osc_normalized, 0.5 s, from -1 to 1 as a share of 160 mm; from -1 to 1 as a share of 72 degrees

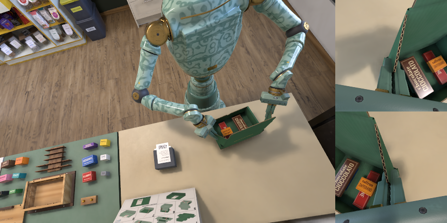R 506 -146 169, 58 40 -71, 58 -82 1, 2. L 506 144 170, 58 -40 -70, -57 -82 0, 2. Base. Camera 691 -310 1061, -43 -3 -90, 33 93 -19

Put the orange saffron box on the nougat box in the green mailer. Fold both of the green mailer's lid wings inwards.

[-0.078, 0.106, -0.015, 0.010, -0.046, -0.287, 1.00, -0.076, -0.110, -0.018, -0.008, -0.036, 0.281, 1.00, 0.000, 0.000, 0.000]
